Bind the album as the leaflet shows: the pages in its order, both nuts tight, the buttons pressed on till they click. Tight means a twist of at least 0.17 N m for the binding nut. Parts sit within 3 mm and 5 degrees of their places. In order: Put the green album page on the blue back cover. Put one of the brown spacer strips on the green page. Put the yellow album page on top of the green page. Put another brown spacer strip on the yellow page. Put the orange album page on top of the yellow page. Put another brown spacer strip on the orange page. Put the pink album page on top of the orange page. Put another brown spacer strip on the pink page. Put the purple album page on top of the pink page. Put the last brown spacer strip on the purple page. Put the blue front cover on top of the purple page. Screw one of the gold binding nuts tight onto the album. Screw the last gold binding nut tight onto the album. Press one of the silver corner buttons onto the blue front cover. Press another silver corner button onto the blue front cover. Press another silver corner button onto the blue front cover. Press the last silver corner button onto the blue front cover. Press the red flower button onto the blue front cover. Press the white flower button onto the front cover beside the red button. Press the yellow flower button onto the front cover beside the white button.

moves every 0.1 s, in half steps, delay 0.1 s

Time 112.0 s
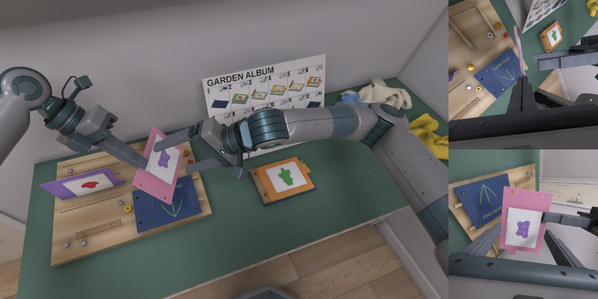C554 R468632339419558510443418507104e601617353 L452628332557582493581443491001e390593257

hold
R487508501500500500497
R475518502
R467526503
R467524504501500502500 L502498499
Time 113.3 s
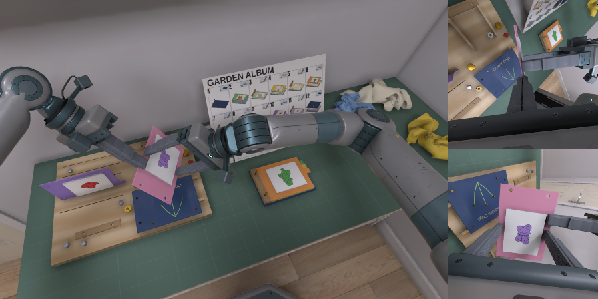C554 R460638340418557510443418506101e595621352 L452628332557582493582443491001e390593257

hold
hold
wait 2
L504496499500500500515
hold
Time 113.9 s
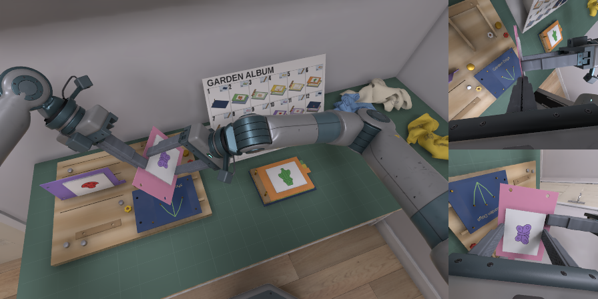C554 R460638340418557510443418507089e595621352 L452628332557582493582443491001e390593257

hold
hold
L496488500
L483470500
L473456502
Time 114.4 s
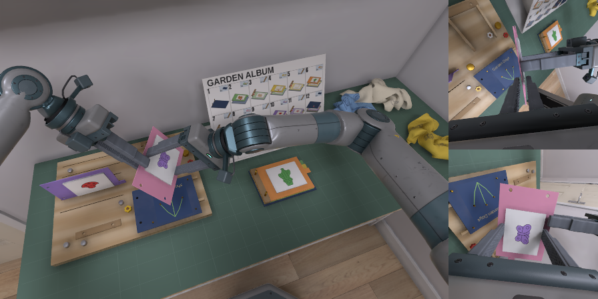C554 R460638340419557510443418507089e595621352 L452628332557582493581443491016e390593257

L471452503
R513500501499504498500 L477460503e504478505
R532506504495510493500 L487474501
R564516509488520486500
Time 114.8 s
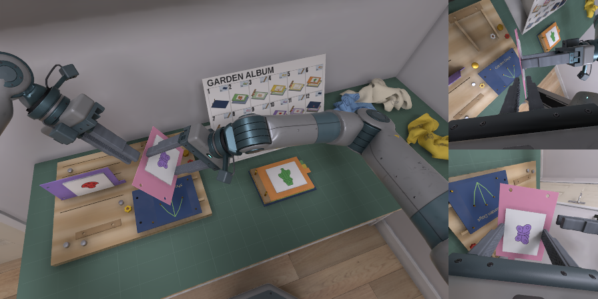C554 R460638340419557510443418507089e595621352 L447621332557582493581443491016e391590257

R598526513480530478500
R628536518475538471500 L498508494497490503500
R645540517473544465500 L487524488492472507500
R654544518471548464500 L472542479486450512500
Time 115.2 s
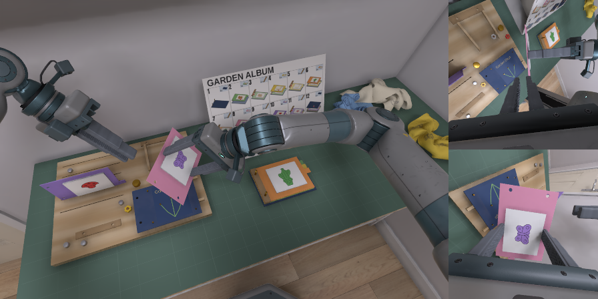C554 R473642342427566516437425522089e602620352 L446620332557582493582443492016e391589257

R656544517470548463500 L458556471481432516500
R657544517470548463500 L452564467479422517500
R659544516469548461500e568472497 L450568466478418520500e475504422
R661542515469550461500e567472495 L450570466476416520518e477500427
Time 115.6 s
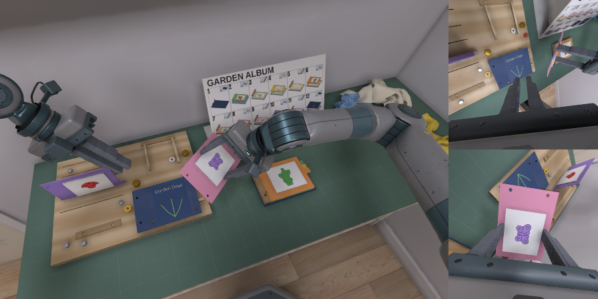C554 R497649345446582520434444551089e613616352 L440628329550586503583450524016e386590246

R660542513469550461500 L449568464476416520500
R660540513470550463500 L446570463476416520500
R660542511470548463500 L446570461476416520500
R660540511470548463500 L446570461476416520500
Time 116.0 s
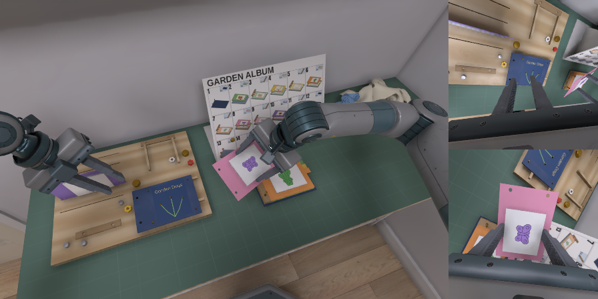C554 R523656348470594517443468576089e625613351 L431640323537592512566465567034e383591234

R659538510470548463500 L448568461476416520500
R639538507471544466500 L448568461476416520500
R605542503479532474500e533502487 L449568458476416520500e497504488
R565536502487520484500 L446568457476414520500
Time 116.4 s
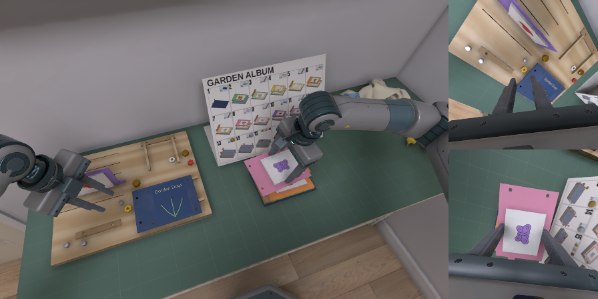C554 R548663350492600506461492592089e636612348 L422652317520597512530482594034e382592228

R532524500 L445568455476414520500
L451564459478424520500
L465560467483442516500
L478546478489464511500
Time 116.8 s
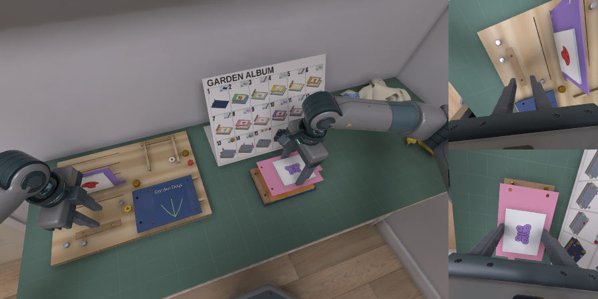C554 R556667350500600500469500595089e640613347 L413663310505600505484496599034e381594227

hold
L498510494499492503500
hold
hold
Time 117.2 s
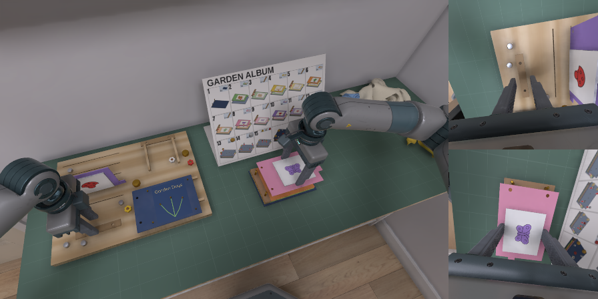C554 R556668350500600500469500595089e640613347 L411669308500600500469500595034e381595228

hold
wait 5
R485500495 L501514497
R473502491499500498500 L501530497
R472506490 L501542497
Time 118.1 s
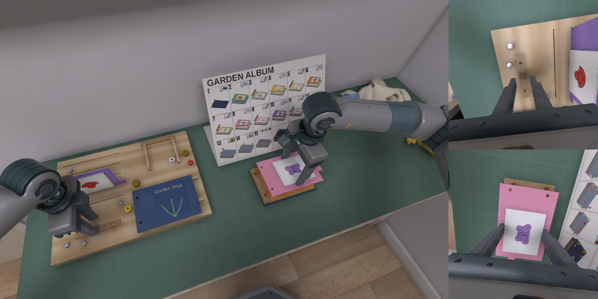C554 R556668350500600500469500595089e640613347 L411670308500600500468499595034e381596228

R483508494 L501540497
R494512496 L502526499
R501512497 L502510499500500500500
hold
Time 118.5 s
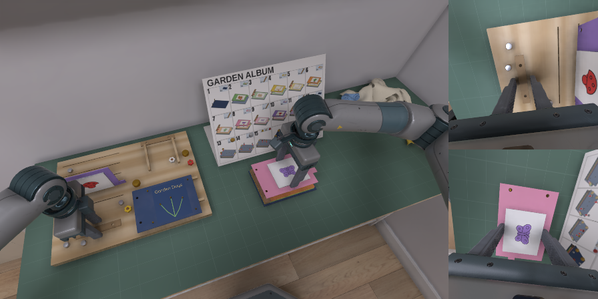C554 R552669349501600500469501595089e635614348 L410677308500600500468500595034e381598228

hold
hold
L502498499500500500466
hold
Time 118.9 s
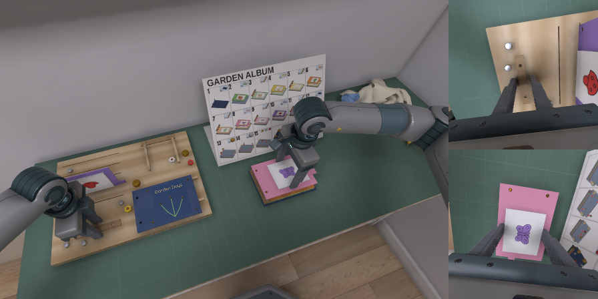C554 R552670349501600500469500595089e635614348 L410677308500600500468500595034e381598228

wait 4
R502500499
R502502499
R502506499
R501506497
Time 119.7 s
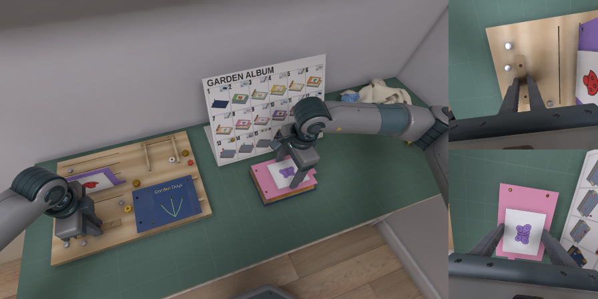C554 R552670349501600500469500595089e635615348 L410677308500600500468500595019e381598228

R501506497
R501506497
R502506499
R502508499
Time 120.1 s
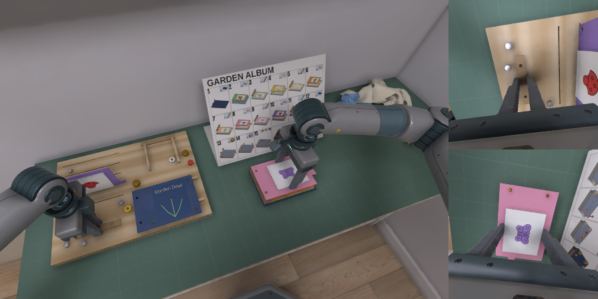C554 R552672349501600500469500595089e635615348 L410677308500600500468500595019e381598228

R502510499
R502512499
R502512499
R502512499
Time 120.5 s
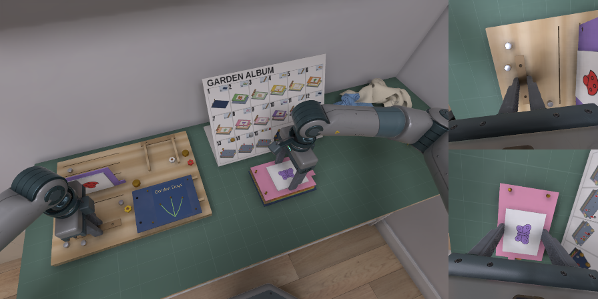C554 R552674349501600500469500595089e636616348 L410677308500600500468500595019e381598228

R502510499
hold
hold
hold
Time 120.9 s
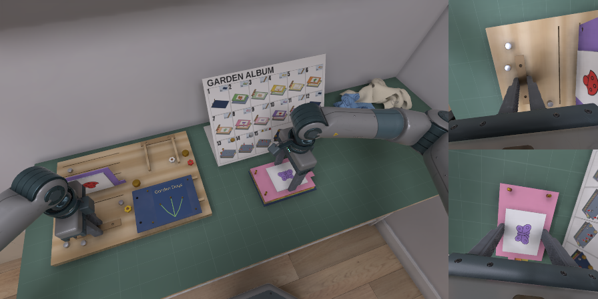C554 R552675349501600500469500595089e636617347 L410677308500600500468500595019e381598228

hold
R503498497502500499514
R503498497502500499510
hold
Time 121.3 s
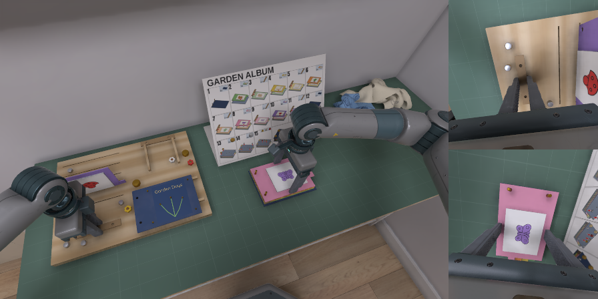C554 R552676349501600500469500595101e636617347 L410677308500600500468500595019e381598228

R502500499
R506488500 L508484499500498500500
R514468503 L518460501500494500500e501480513
R540454508 L550450512500482500500
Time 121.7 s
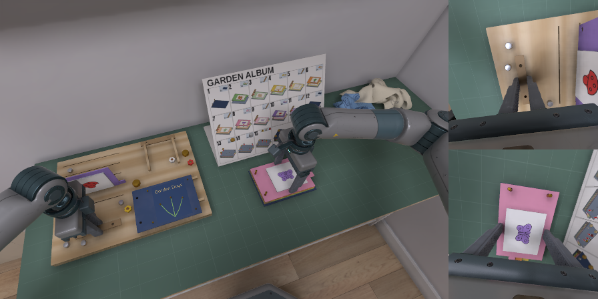C554 R552675349501600500469500595099e636617347 L411676308500600500468500595019e381598228

R574456513 L596458524500464500500
R604466519 L638474537498450501500
R621472523499500503500 L660486544498442501500
R624474524499500503505 L667490545500438500500e544500636
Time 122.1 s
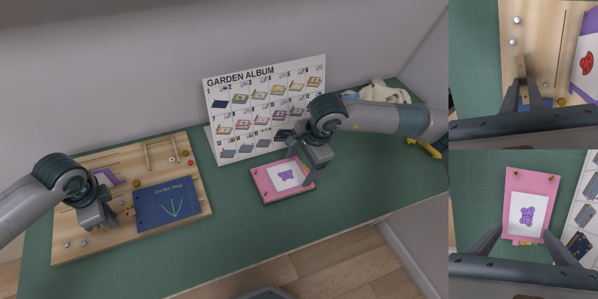C554 R564668352501600501469500595099e645613344 L426670312500600500449500586019e383595236

R619476523 L667492545500436500500e555498637
R602478517 L667492545502436499500e565496640
R576484513 L667492545501436497500e575496640
R546488507 L667492545501436497500
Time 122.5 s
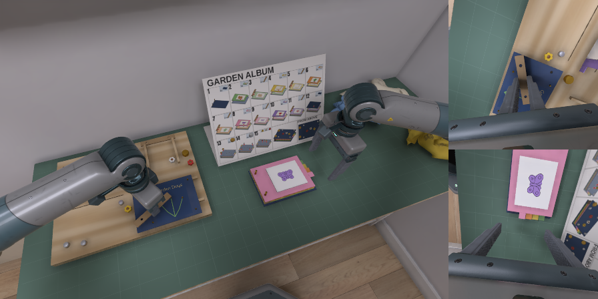C554 R582665356499600500469500595104e662609335 L453669320499600500422499563019e391595258

R523494504 L665492546501436497500
L664492544499436498500
L664492544500436500500
L666492543502436499500e622498617
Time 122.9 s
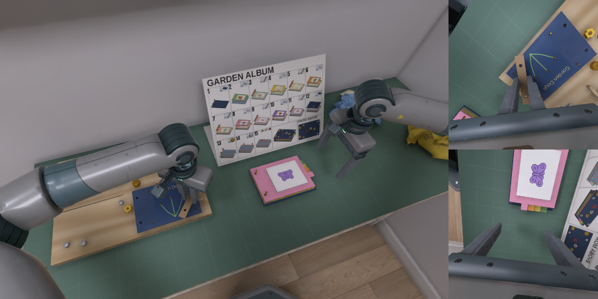C554 R586664357500600500469500595104e667608332 L480668328500600499405500532019e406595281

L666492543502436499500e633498611
L664490544502436499500e636496598
L664492544502436499500e642502590
L647496538502442499500e630506573
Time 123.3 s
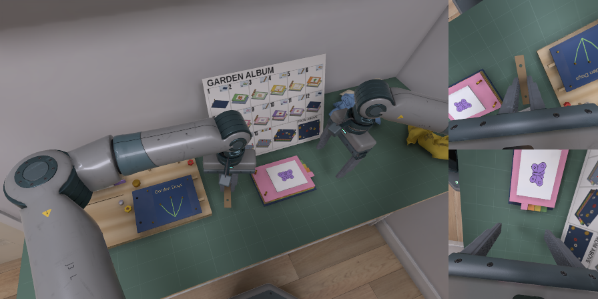C554 R587664357500600500469500595104e667607332 L507667336499600499400499496019e427594300

L618504530502454499500e605510553
L577510519501470497500e571510532
L539508510501484497500
L514502503
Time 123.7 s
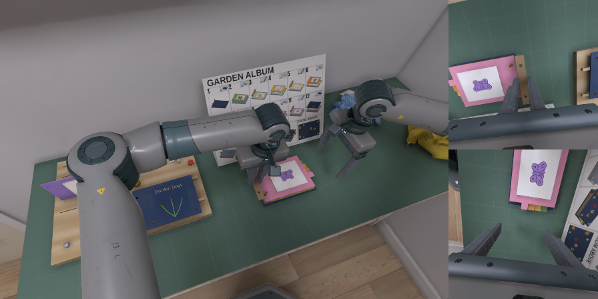C554 R587664357500600500469500595104e667607332 L526668341499600499404499471019e446595310

hold
L499498498502500499500
hold
hold
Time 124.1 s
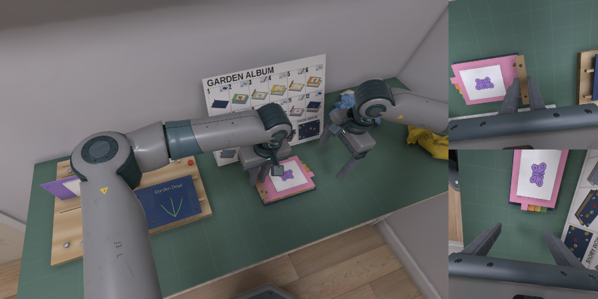C554 R587664357500600500469500595104e667607332 L527668341500600500405500470019e448595311

hold
hold
L497498497
R496496495 L494498496
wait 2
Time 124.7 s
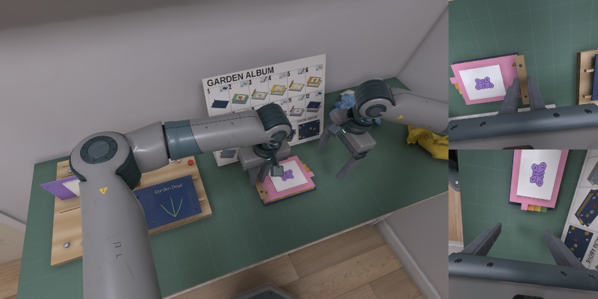C554 R586664356500600500469500595104e667607332 L527668341500600500405500470019e448595311

hold
R499498498
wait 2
L509500501
L521502504
L528504506
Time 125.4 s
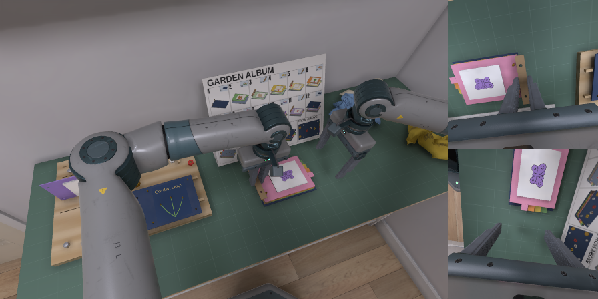C554 R586664356500600500469500595104e667607332 L527668341500600500405500470019e447595311

L524506506
L514508503
L506508500
L502508499
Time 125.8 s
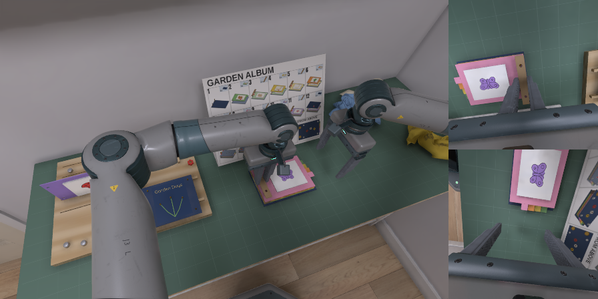C554 R586664356500600500469500595104e667607332 L531669342500600500405500470019e451596312

L499508498
L499506498
L499504498
hold
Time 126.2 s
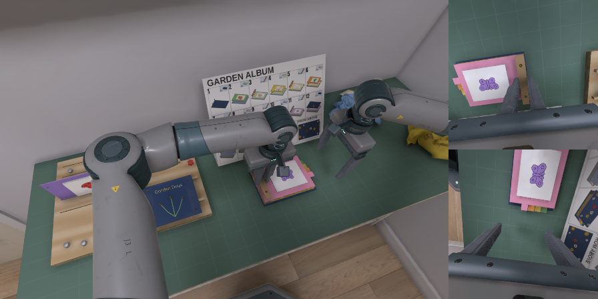C554 R586664356500600500469500595104e667607332 L531671343500600500405500470019e452597312

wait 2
L499500498
L501504497497498499500
L501508497
hold
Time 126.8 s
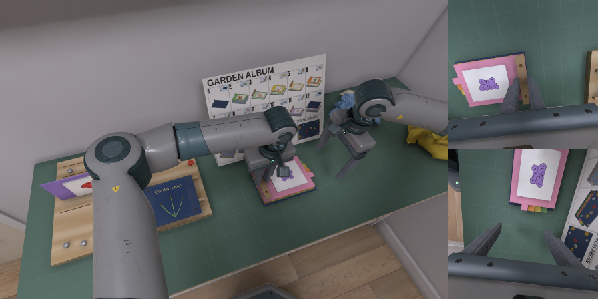C554 R586664356500600500469500595104e667607332 L531671343500600500405500469019e452598312

L499504498500500500500
L497500499
L497502497
hold
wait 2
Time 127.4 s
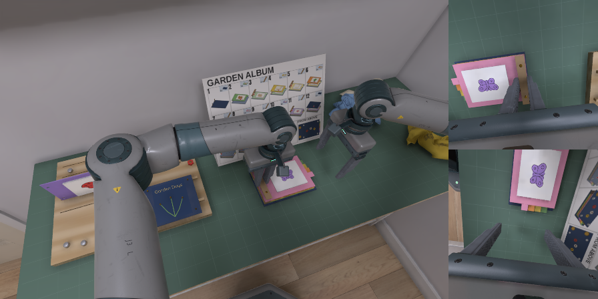C554 R586664356500600500469500595104e667607332 L531672343500600499405500469019e452598312

L498502494
hold
L499504496
L499508498
L499506498
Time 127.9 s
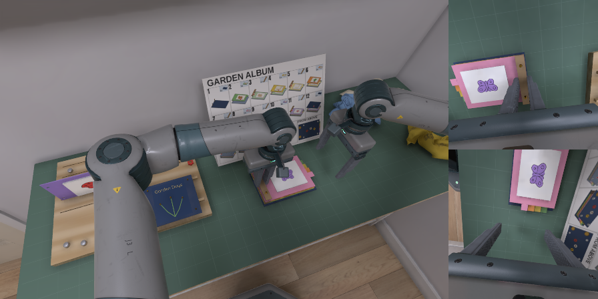C554 R586664356500600500469500595104e667607332 L531673342500600499405500469019e452599312

L499508498
L499508498
L499508498
L499508498
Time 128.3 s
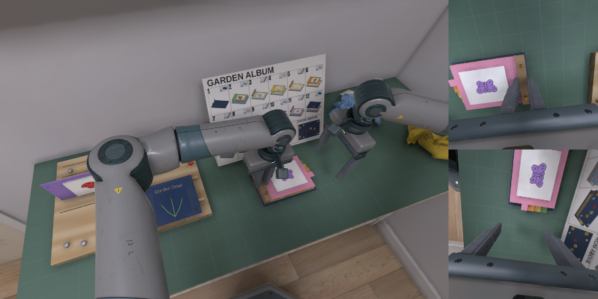C554 R586664356500600500469500595104e667607332 L531675342500600499405500469019e452600312

hold
hold
hold
L499500498500500500514
